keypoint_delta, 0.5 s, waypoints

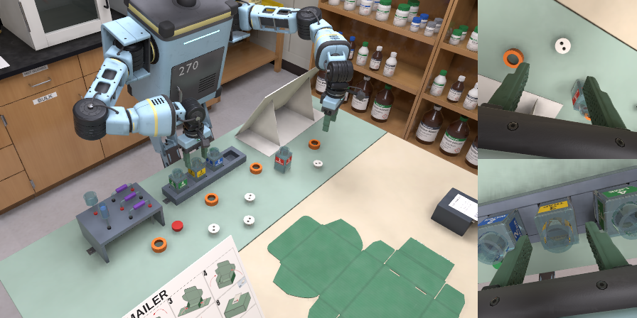R -138 932 1075, 0 100 1, -71 1 -70, 65. L 343 839 1181, 0 100 -1, -51 0 -86, 65. Base. Camera 1044, 1 65 76, 100 -2 0

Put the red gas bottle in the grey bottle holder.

R575461518526500479475500518 L529470528521500491478500509 B500500500
